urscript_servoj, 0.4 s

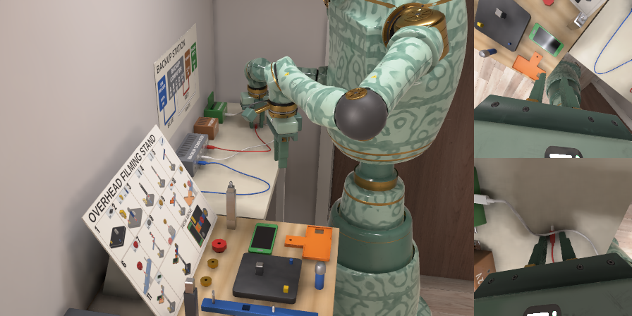R joints -13 15 23 110 55 -118 115, 259 -444 15, 0 -10 -99, -100 2 0, 25. L joints 78 49 -90 130 106 -105 115, 338 177 207, 0 0 -100, 0 -100 0, 28. Torso joints 383. Base. Camera 656 1329 846, -16 -87 -47, -98 19 -1
servoj([-0.2309, 0.2625, 0.4041, 1.9137, 0.9536, -2.0584, 1.9996]) # right
rq_move(197) # right
servoj([1.3604, 0.8547, -1.5724, 2.2735, 1.8559, -1.8407, 2.0089]) # left
rq_move(189) # left
set_torso([0.383])
set_base([0.000, 0.000, 0.0000])

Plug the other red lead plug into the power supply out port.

servoj([-0.2326, 0.2656, 0.4013, 1.9006, 0.9413, -2.0322, 1.9862]) # right
servoj([1.3613, 0.8528, -1.5727, 2.2723, 1.8572, -1.8416, 2.0100]) # left
set_base([0.000, 0.000, -0.0001])
